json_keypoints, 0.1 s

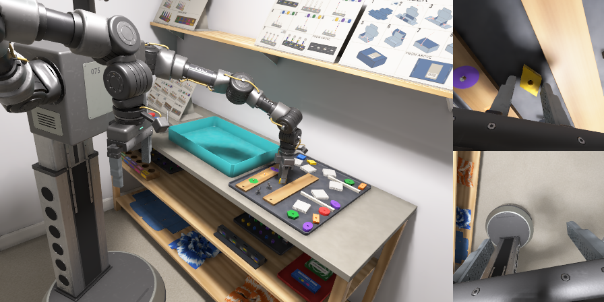R 420 -260 350, 0 0 -100, 13 -99 0, 110. L 634 458 25, 0 0 -100, 48 -88 0, 38. Base. Camera 850 -772 733, -33 83 -44, 91 41 9
{"right": {"points": [419.1, -259.8, 470.0, 411.0, -195.3, 350.0, 428.1, -324.2, 350.1]}, "left": {"points": [634.6, 458.0, 145.2, 648.4, 432.6, 25.2, 620.4, 483.4, 25.3]}, "base": [0.0, 0.0, 0.000]}

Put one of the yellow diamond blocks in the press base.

{"right": {"points": [419.4, -260.2, 469.8, 411.3, -195.7, 349.8, 428.3, -324.6, 349.9]}, "left": {"points": [635.5, 458.1, 140.3, 649.5, 432.8, 20.3, 621.5, 483.6, 20.3]}, "base": [-0.1, 0.0, 0.000]}
